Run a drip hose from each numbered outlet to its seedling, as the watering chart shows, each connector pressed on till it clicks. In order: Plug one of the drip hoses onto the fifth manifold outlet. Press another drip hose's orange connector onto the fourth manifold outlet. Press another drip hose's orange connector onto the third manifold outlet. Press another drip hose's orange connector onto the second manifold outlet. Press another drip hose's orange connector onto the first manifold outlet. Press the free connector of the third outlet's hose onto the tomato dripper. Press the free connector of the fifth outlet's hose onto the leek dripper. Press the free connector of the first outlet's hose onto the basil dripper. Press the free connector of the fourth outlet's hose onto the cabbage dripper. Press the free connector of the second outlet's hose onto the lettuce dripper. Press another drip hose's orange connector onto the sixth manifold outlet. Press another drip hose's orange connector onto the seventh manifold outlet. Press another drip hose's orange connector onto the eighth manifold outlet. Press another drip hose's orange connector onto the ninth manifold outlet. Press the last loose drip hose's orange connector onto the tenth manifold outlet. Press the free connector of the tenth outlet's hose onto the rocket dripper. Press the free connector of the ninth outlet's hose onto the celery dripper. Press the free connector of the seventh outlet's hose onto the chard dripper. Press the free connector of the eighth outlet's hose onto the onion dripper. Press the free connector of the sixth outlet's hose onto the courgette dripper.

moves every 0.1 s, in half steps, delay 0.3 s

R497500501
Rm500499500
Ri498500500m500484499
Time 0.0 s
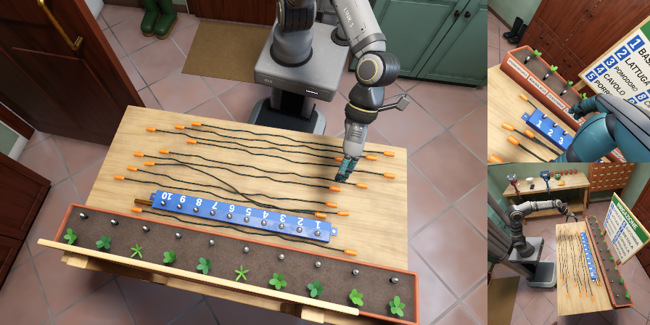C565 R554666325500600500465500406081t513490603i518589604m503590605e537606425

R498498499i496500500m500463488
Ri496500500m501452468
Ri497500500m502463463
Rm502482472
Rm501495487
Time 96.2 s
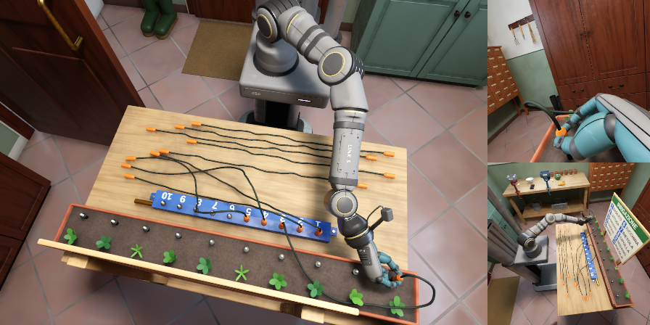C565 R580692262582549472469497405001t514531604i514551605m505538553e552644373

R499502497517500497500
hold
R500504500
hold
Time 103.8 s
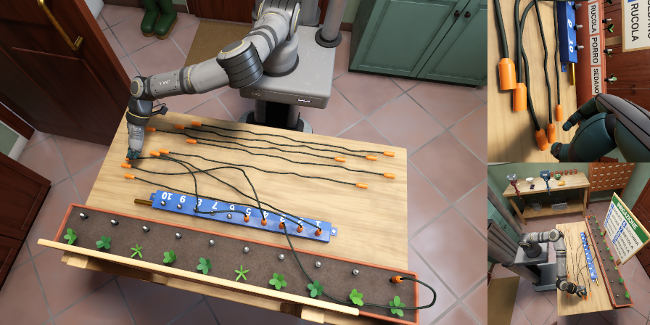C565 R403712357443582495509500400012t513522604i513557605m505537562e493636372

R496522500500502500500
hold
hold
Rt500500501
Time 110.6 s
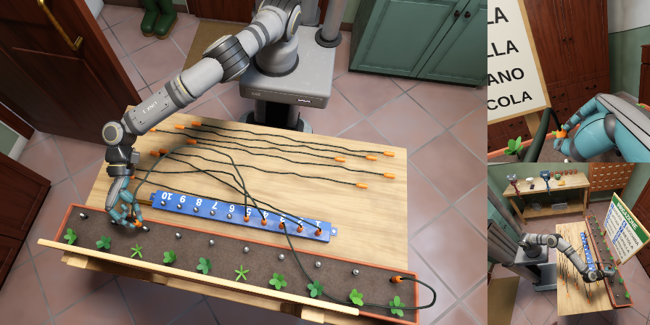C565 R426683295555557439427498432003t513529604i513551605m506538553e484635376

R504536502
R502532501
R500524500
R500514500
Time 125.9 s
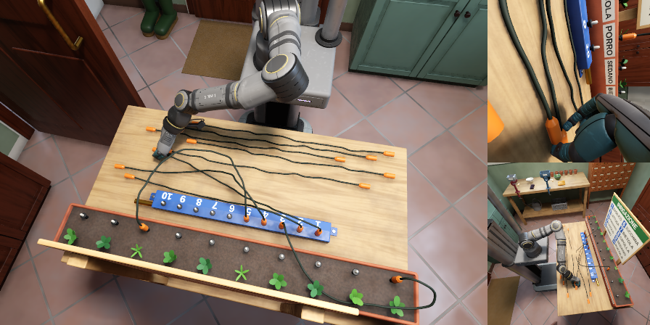C565 R422721362445582517470500405011t512522605i513556605m506536562e518640365

Rt502499499
hold
hold
hold
hold
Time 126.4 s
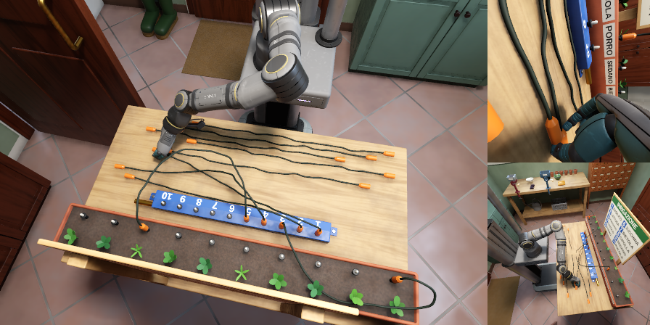C565 R422721362445582517470500405012t513522604i513556605m506536562e518640365

R497496501t501500501
R497474501
R501448503500500496500t500500501
R512436506497498485500e494426524
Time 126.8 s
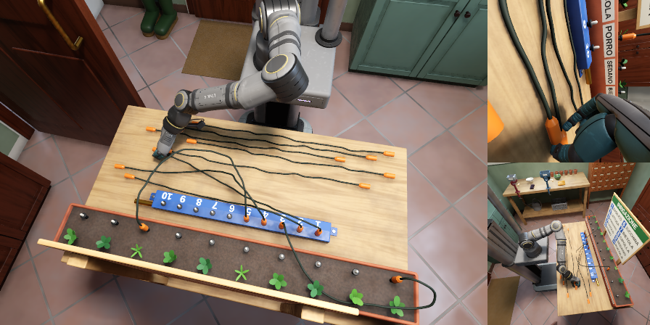C565 R422721362445582517470500404012t513521604i513556605m506536562e518640365

R526440515493498470500t499501500e483412534
R534456522491496460500
R539468525491496455500
R539476525491496453500
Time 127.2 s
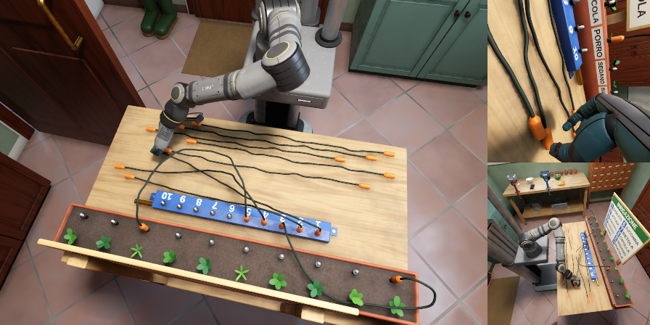C565 R423713362449585516471500404012t514521605i513557606m506536562e518633367

R540480523491496453500
R540482523491496453500e462470526
R542484519491496453500
R544486516489496452500
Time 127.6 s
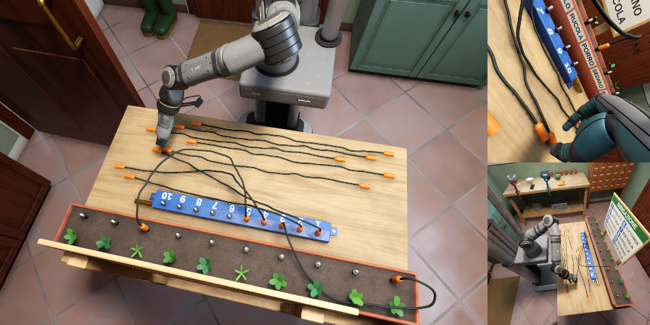C565 R430708366472595510474502404012t513522605i513557606m506536562e512620373

R543486513489496452500
R542486510491496453500
R544486507491496453500
R543488504491496453500
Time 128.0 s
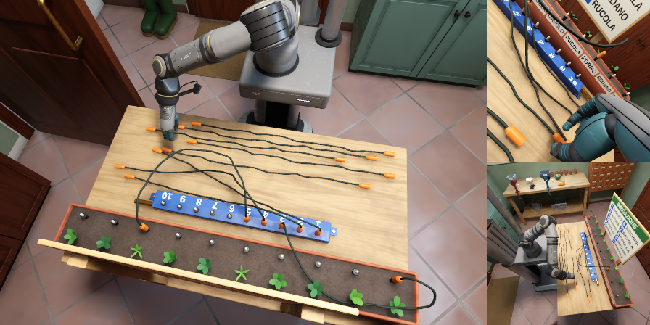C565 R439705369499600504477503403012t513522605i513557606m506536562e506615378

R545490500489496452500
R544490498491496453500
R547490497491496453500e468516501
R547490495491496453500
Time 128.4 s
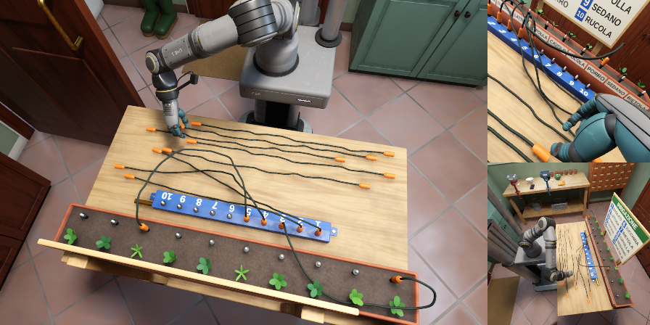C565 R447703370526596498480504402012t513522605i513557606m506536562e500614380

R548490493491496453500
R552490491488496453500
R558488487488496453500
R572484478490496454500
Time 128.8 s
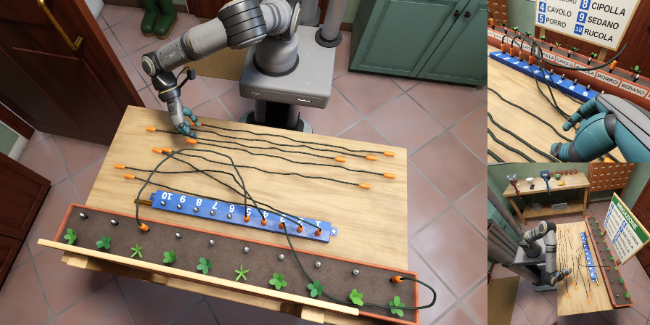C565 R456701369552585494483503401012t513522605i513557606m506536562e495616381

R585478470491496457500e505488507
R599470456494498468500e530462515
R607464445495498479500e553446520
R612460436
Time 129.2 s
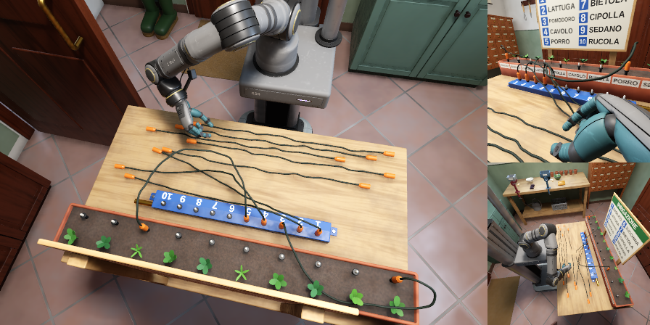C565 R468698367573567490486501401012t513522605i513557606m506536562e491617382

R612460431498500495500
R607458427501504498500
R604458425501506498500
R601458421500508500500
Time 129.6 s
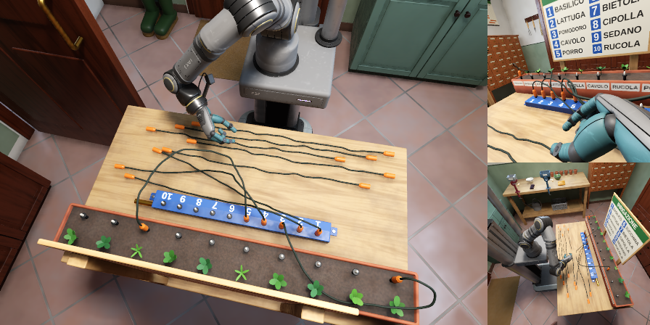C565 R486692357581558490487500401012t513522605i513557606m506536562e499609385

R600458419500510500500
R597460415500510500500
R598460413498512499500
R597462411498514499500
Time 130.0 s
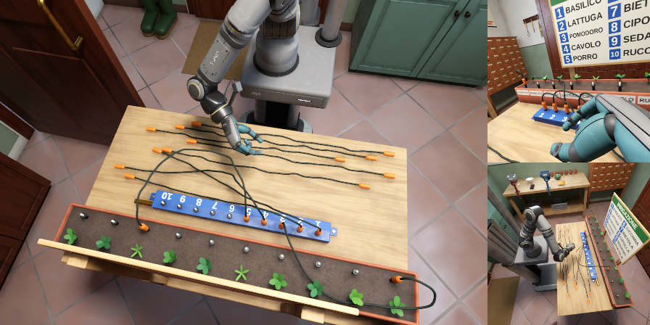C565 R504685344581558487484500401012t513522605i513557606m506536562e512599393

R596466410500516500500
R596474410500520500500
R595478407500522500500e539502502
R596484405497524501500
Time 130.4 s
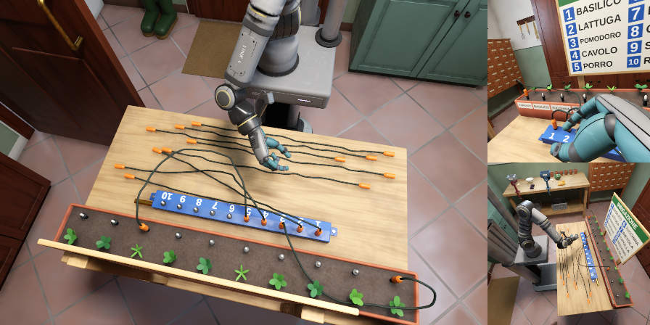C565 R521678329580557482477500403012t513522605i513557606m506536562e519594402

R594488404497524501500
R589494402499524502500
R579496399500522500500
R565500394500520500500
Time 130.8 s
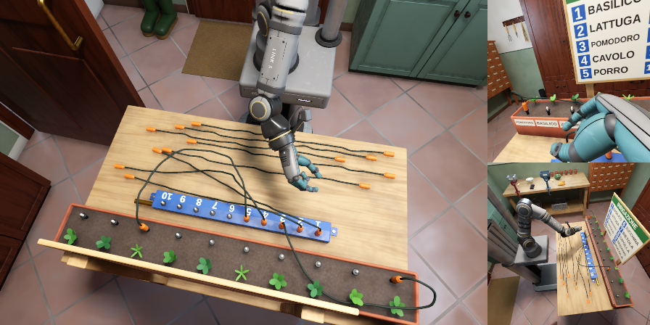C565 R538674313577557472465500406012t513522605i513557606m506536562e525594403

R549502390497518501500
R535506388496514503500e540556440
R523508388496510503500e531562435
R516512389496508503500
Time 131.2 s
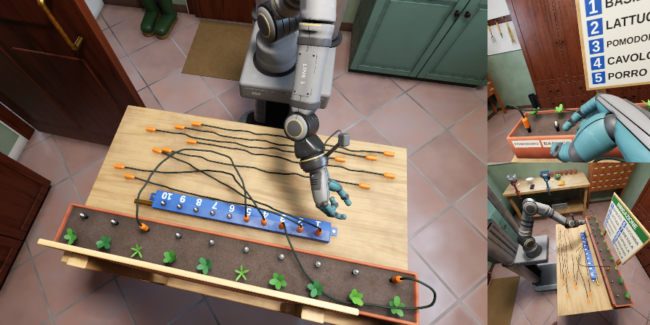C565 R552674295573558463454501411012t513522605i513557606m506536562e533598397

R512516394496508500500
R506534413496508500500
R501550437
R497544467
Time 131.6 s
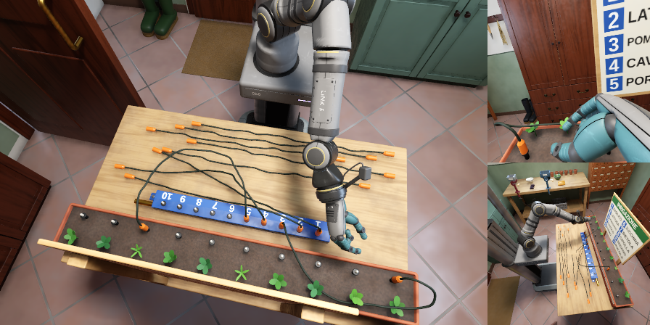C565 R557675276570558458449499414012t513522605i513557606m506536562e538607387

hold
R496508495
hold
hold
